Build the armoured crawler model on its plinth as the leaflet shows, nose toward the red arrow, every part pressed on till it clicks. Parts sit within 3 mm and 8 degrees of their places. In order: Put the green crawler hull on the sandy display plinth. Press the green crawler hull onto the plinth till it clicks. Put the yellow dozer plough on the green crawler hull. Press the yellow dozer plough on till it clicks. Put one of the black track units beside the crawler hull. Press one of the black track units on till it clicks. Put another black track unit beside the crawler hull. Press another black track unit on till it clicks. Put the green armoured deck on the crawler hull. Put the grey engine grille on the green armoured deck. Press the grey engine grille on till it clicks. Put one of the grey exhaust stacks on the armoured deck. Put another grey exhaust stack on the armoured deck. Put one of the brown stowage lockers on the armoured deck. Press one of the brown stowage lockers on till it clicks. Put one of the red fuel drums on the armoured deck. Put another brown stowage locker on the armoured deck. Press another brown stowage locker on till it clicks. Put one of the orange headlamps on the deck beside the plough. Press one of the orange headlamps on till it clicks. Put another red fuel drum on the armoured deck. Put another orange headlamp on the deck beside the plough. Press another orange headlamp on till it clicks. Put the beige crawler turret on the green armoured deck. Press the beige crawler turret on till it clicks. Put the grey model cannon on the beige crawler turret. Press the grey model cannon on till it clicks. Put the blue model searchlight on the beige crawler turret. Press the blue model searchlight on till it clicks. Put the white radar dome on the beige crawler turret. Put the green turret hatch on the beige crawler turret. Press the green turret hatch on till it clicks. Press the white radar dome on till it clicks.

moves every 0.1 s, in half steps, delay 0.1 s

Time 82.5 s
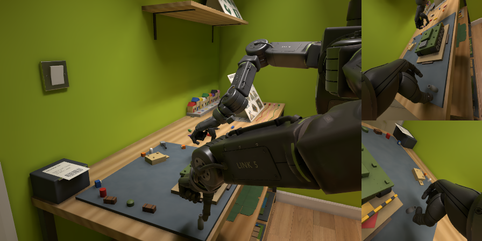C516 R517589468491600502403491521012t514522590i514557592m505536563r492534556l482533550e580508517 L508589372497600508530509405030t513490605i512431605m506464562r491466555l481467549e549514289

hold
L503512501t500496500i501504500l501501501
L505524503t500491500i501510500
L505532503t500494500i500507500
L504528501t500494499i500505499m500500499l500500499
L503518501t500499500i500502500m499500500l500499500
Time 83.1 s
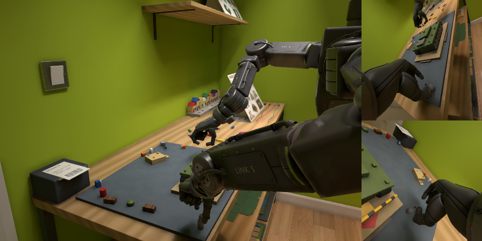C516 R517589468491600502403491521012t514522590i514557592m505536563r492534556l482533550e580508517 L508593373497600508530509405020t513483605i513439605m506464562r491466555l482467550e547514290

Lt500496500i500504500
L503502501m500500501
Lt500496499
Lt500490498i501509498m500500498r500500498l500500498
Lt500498500i500501500m500499500r501500500l500501500
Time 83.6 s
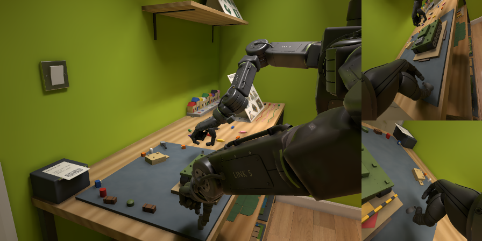C516 R517589468491600502403491521012t514522590i514557592m505536563r492534556l482533550e580508517 L508594373497600508530509405012t513478604i513443605m505464563r491466555l482467550e545515291

Lt500501501i500500501r500500501
Lt499499501i499501501m500500501
Lt500497500i500504500
Lt500495500i500506500
Lt500495500i501505500
Lt500496500i501505500
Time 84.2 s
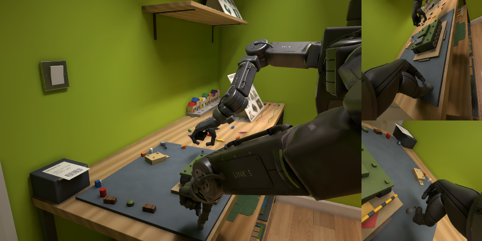C516 R517589468491600502403491521012t514522590i514557592m505536563r492534556l482533550e580508517 L508594373497600508530509405005t513473604i513448605m505464562r491466556l482468550e545515291

Lt500495500i501506500
Lt500499500i500503500
Lt500495498i500506498r500500499
Lt501490496i502510495m500500498r500500497l501500498
Lt501487495i502511495m500500497
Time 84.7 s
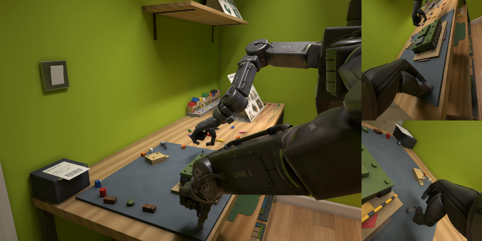C516 R517589468491600502403491521012t514522590i514557592m505536563r492534556l482533550e580508517 L508594373497600508530509405000t513471605i513452606m505464562r491466556l482468550e545515291

hold
L500494508500498500500i501511496m500500497r500500498l501500498
L498484526500496500500r500500498
L492466555500490500500m500500497r500500498l501500498
L485444593500484500500
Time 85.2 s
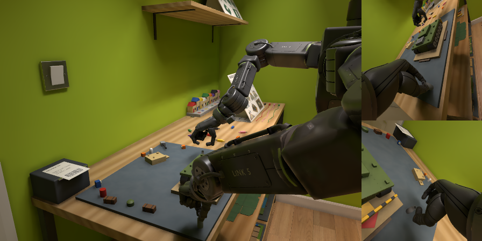C516 R517589467491600502403491521012t514522590i514557592m505536563r492534556l482533550e580508517 L508594374497600508531509405000t513469604i513453605m505463558r492466552l483467547e545515291

L478430624500480500500m500500497r500500498l500500498
L474424644501476502500
L474434651501474502500
L474452651503472501500i502512495m500500498r500499498l500499499
L479470634503476501500
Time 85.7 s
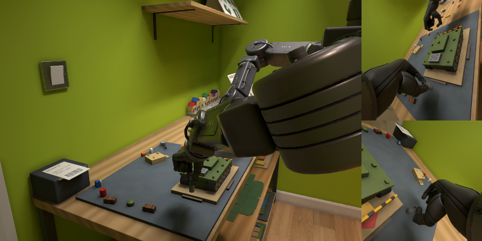C516 R517589468491600502403491521012t514522590i514557592m505536563r492534556l482533550e580508517 L503582397497600507543508410000t513469604i513453605m505463555r492466550l482467545e527515303

L485484605503480501500
L492494568m500499499r500499499l500499499
L498498534
hold
hold
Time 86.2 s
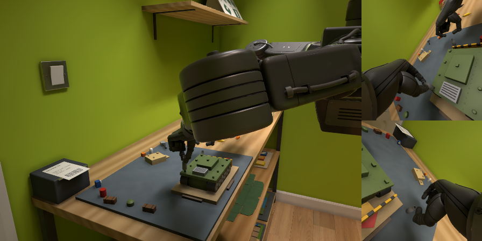C516 R517589468491600502403491521012t514522590i514557592m505536563r492534556l482533550e580508517 L500578417495600507553508416000t513469604i514453605m505462553r492465548l482466543e512516321

Lr499499499l500499499
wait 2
L504500499
L504502499
L504504499
L504506499
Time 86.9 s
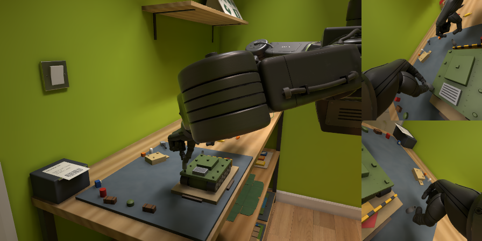C516 R517589468491600502403491521012t514522590i514557592m505536563r492534556l482533550e580508517 L500578417495600507554509416000t513469604i514453605m505462553r491464547l482465542e511517321

L504506501
L503506501
L503506501
L502508499
hold
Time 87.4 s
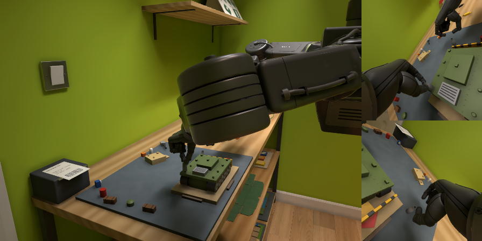C516 R517589468491600502403491521012t514522590i514557592m505536563r492534556l482533550e580508517 L500580417495600507554509416000t513469604i514453605m505462553r491464547l482465542e511517321

hold
L502500499500498500500
hold
hold
hold
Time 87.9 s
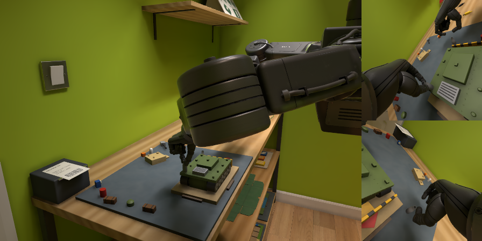C516 R517589468491600502403491521012t514522590i514557592m505536563r492534556l482533550e580508517 L500581417495600507554509416000t513469604i514453605m505462553r491464547l482465542e511518321

L504508501t502483494i503517493
L504514501t503480492i504519491
L504518501
L504520501i503520491
hold
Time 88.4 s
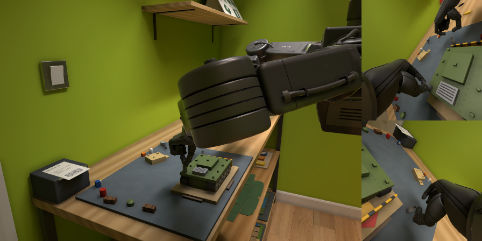C516 R517589468491600502403491521012t514522590i514557592m505536563r492534556l482533550e580508517 L500581417495600508554509417000t512468604i514453605m505462553r491464547l482465542e511518322

hold
L500510500
L500504500
hold
L502504499
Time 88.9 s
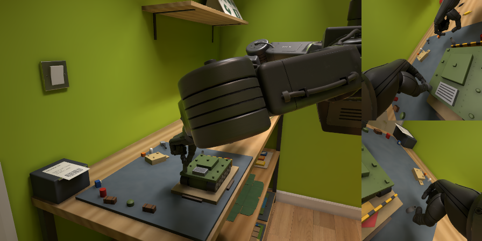C516 R517589468491600502403491521012t514522590i514557592m505536563r492534556l482533550e580508517 L500581417495600508554509417000t512468603i513453605m505462553r491464547l482465542e511519322

hold
hold
L501512497
L501516496
L500520494
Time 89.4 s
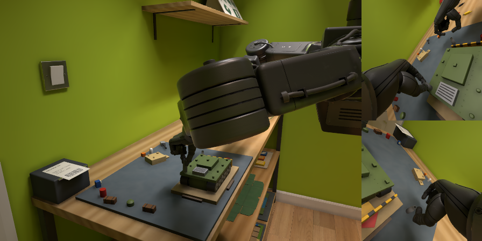C516 R517589468491600502403491521012t514522590i514557592m505536563r492534556l482533550e580508517 L500581417495600508554509417000t512468604i513453605m505462553r491464547l482465542e511519322

L501522496
hold
L499518498
L502510499
L502504499
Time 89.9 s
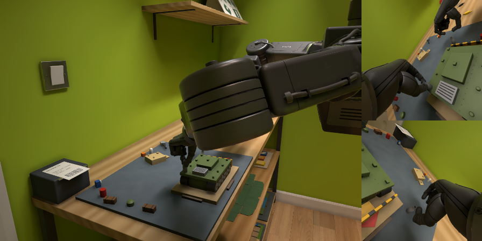C516 R517589468491600502403491521012t514522590i514557592m505536563r492534556l482533550e580508517 L500582417495600508554510417000t512467603i513452605m505462553r491464547l482465542e511519322

L502502499
hold
hold
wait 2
Rt500498503i499503505
Rt500490511i498513512
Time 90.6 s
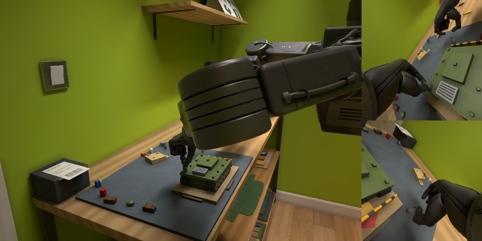C516 R517589468491600502403491521012t514522590i514557592m505536563r492534556l482533550e580508517 L500582417495600508554509417000t512468604i513453605m505462553r491464547l482465542e511519321

Rt500478514i498525513
Rt501475510i500524507
Rt500479503i501518500
Rt498488499
hold
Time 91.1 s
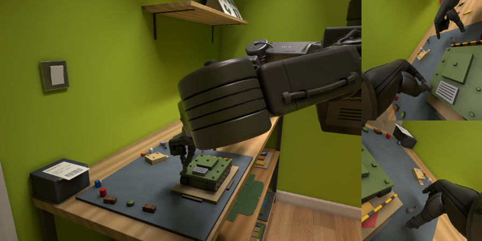C516 R517589468491600502403491521055t515493604i513587605m505536563r492534556l482533550e580508517 L500582417495600508554509417000t512468604i513453605m505462553r491464547l482465542e511519321

Rt499497499
hold
Rt500499500
Rt500501500i500496501 Lt502483493i504519491
R502508499t500506501i500488501 Lt501492497i502509497
R503520501t500512501i500483501 L502506499t500501500i500499500
R503530501t500512501i500486500 Lt500501500
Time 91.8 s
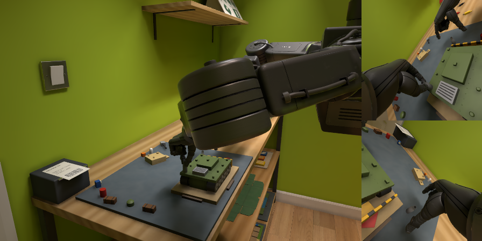C516 R517589468491600502403491521054t513492604i513581605m505536563r492534556l482533550e580508517 L500582417495600508554509417000t512468604i514452606m505462553r491464547l482465542e511519321

R503532501i500487500 Lt500502500i499499500
R502522499t500505499i500487500 Lt500502500i499498500
R502512499t499504498i499488500 Lt500504500i499496500
R502504499t500509499i500495500 L502504499t500512500i499489499m500502503r500501504l500501503
Rt500511500i500496500 Lt501520501i500482499m500502504r500501503l500501502
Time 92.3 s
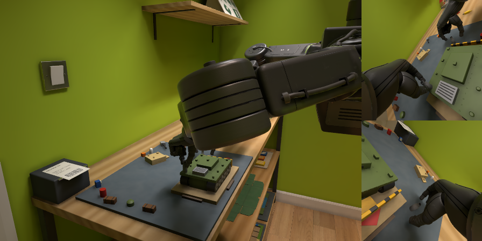C516 R517594468491600502403491521030t513506604i513560605m505536563r492534556l482533550e579512516 L500582417495600507554509417004t512472603i513448606m505462553r491464547l482465542e511519322

Rt500512500i500497500 L502494499t501518500i500484499m500500505r500502506l501502505
Rt500511500 L501482496t500509500i500492500m500500505r500500503l500501502
Rt500502500i500496500m500500499r500500499 L494460481497496499500t500502500m500500505r500500503l501502503
Rt500499500i500501500m500501500 L482440462495490497500m500500504l501501502
Rt500503500i499500500 L468430437492482494500r500500502
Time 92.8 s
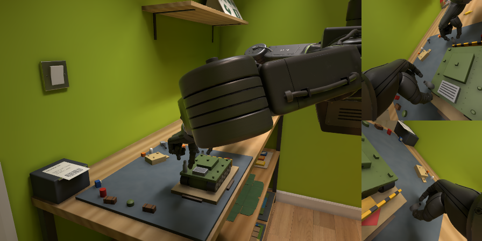C516 R517594468491600502403491521015t513518604i513556605m505536562r492534555l482533550e579512516 L499579415496600507555508417029t513489604i512432605m505464561r491466553l482468548e512518321

Rt500506499i500496499m500500499l501500499 L457428417491476492500l500500501
Rt500501500i500501500m500499500l501500500 L460444418491476492500l500500501
Rt500501500i500499500 L468464432492480494500r500500501
Rt500506499i501495499m500500499l500500499 L481482458
Rt500499500i500501500m500501500r500500501l499500500 Lr500501501l500499501
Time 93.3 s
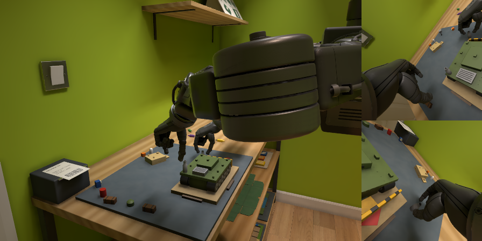C516 R517594468491600502403491521012t513521604i513556605m505536562r492534555l482533550e579512516 L492568401499600501567501426029t513489604i512432605m505464562r491466555l482468549e520512310

Rt500500501l500500501
Rt500498501m500500501l500500501
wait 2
Rt500505500i500498501
Rt500507500i500497501
Ri500496500
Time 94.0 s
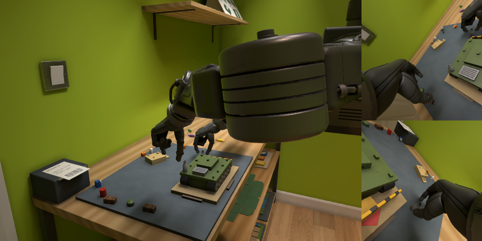C516 R517594468491600502403491521011t513523605i513557605m505537562r492534556l482533550e579512516 L491567399500600500568500427029t513489604i512432605m505464562r491466556l482467550e521512308

Rt500506500i500493500
Rt500505500i501493500
Rt500505500i501494500
Ri501495499
Rt501506498i501493498r500500499l500500499
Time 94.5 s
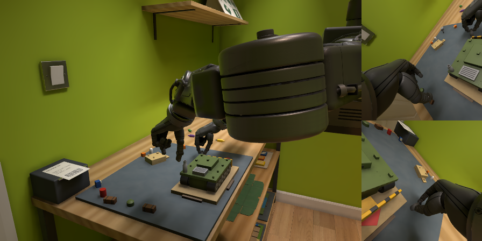C516 R517594468491600502403491521000t513531605i513550606m505536562r492534556l482533550e579512516 L491567399500600500568500426029t513489604i512432605m505464562r491466556l482467550e521512308

Rt501510496i502489496m500500498r500500497l501500498
Rt501513495i502487495m500500497
R502496499l501500498
R503484497t502514495i502487495m500500497r500500498l501500498e495484497 Le497500503
R502468487500498500500r500500498
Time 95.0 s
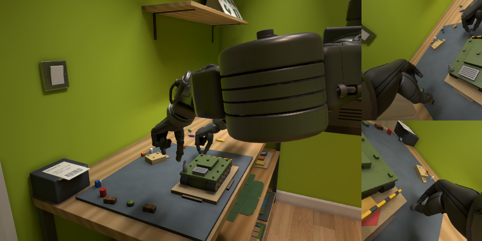C516 R517594468491600502403491521000t512532605i514548606m505537560r492534553l482533548e579512516 L491567399500600500568500426029t513489604i512432605m505464562r491466556l482467550e521512308

R503440461500490500500i501487495m500500497r500500498l500500498
R505418429500482500500
R507398395500474500500t504513495m500500497r500500498l500500498e465430461
R507396370500468500500e454426445 Le499496503
R509406355500464500500e445432431
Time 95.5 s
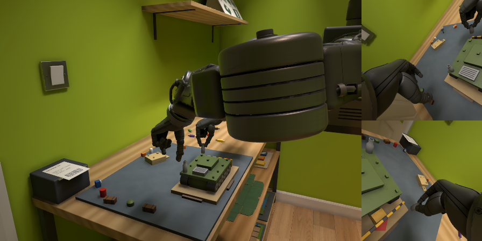C516 R517582458491600501401491513000t512532605i513548606m506537556r492533551l482533546e576504514 L491567399500600500568500426029t513489604i512432605m505464562r491466556l482467550e521512308

R510426350500462500500i502488496m500501498r500501498l500501499e443448424
R510456350500462500500e436472417
R510490350499462498500e432498410
R509524355499462498500e431528408
R508546365498466501500i502487495m500500499r500501499l500501499e438546408
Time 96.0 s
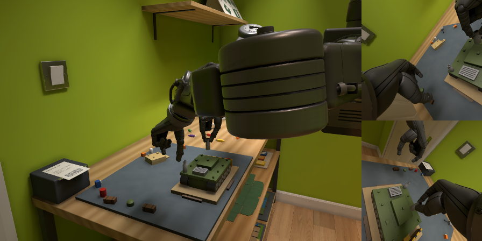C516 R519569429491600500401491488000t513532604i513548606m506538553r492534548l482534544e564494498 L491567399500600500568500426029t513489604i512432605m505464562r491466556l482467550e521511309

R506552393498472501500
R506542425498480501500
R504526459
Rt502513496r499501499
hold
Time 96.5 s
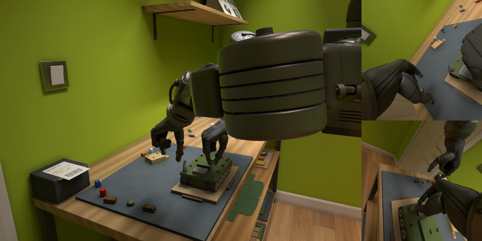C516 R519577408492600498405492470000t513532604i513548606m506538553r492535548l482535543e555502484 L491567399500600500568500426029t513489604i512432605m505464562r491466556l482467550e521511309

hold
hold
R504500501
R505502503499500503500
R505504503
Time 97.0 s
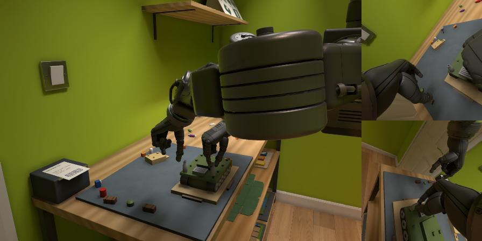C516 R519578407492600497405492469000t513532605i513548606m506538552r491536547l482535543e554502483 L491567399500600500568500426029t513489604i512432605m505464562r491466556l482467550e521511309

R505506503
hold
R503506501
R503506501
R503508501
